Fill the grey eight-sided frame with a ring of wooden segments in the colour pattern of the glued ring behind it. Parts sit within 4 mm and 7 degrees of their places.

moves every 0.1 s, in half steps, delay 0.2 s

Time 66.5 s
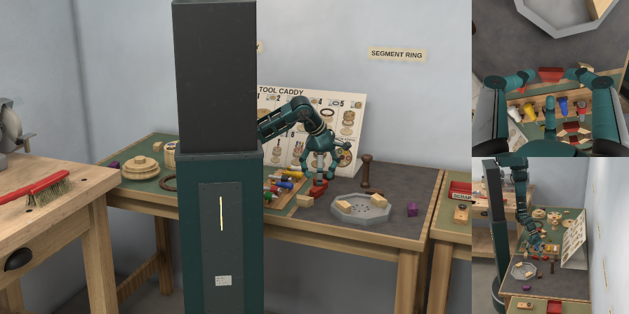C520 R563668662500600500408500461058t500462652i532519653m468519652e486636656

R498530500t500502500i498499500m502499500
R500530500500502500500i496498499m503498500
R500530500t500504499i494497498m505497499
R500524500t500503500i497499500m502499500
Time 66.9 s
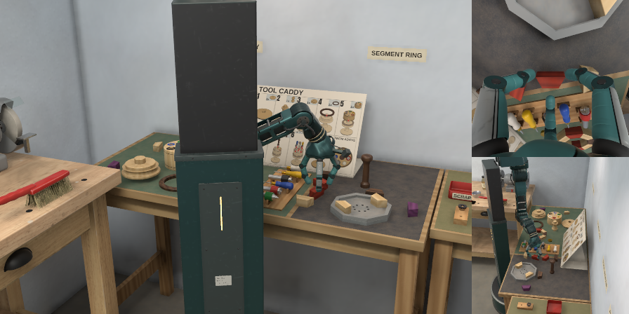C520 R563674662500600500407500463056t500463652i532518653m469518652e483636656

R500518500t500503499i497498499m503498499
Rt500500501i501500501m500500501
Rt500501500i498499500m502499500
Rt500503499i496497499m505497499
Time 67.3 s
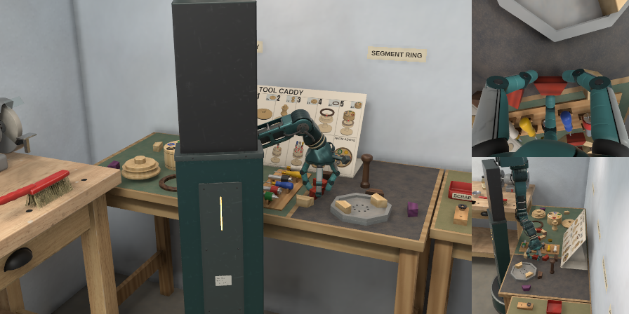C520 R563679662500600500407500464048t500467652i527516652m472516652e482636656

Rt500504500i497498500m503498500
Ri497498501m503498501
Rt500503501i498499501m500500501
Rt500504500i497498500m499501500
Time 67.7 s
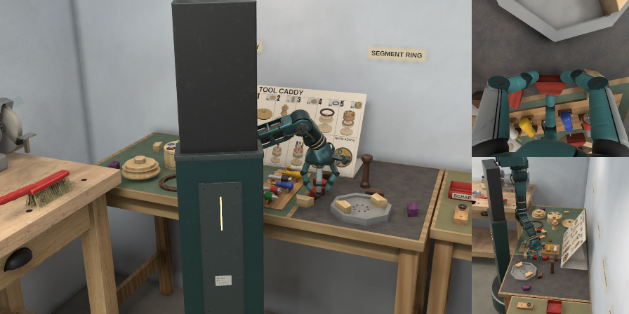C520 R563679662500600500407500464042t500470652i525514652m475514652e482636656

Rt500505500i499500500
Rt500505500
Rt500505500
Rt500505500
Rt500501499i498499499m502499499
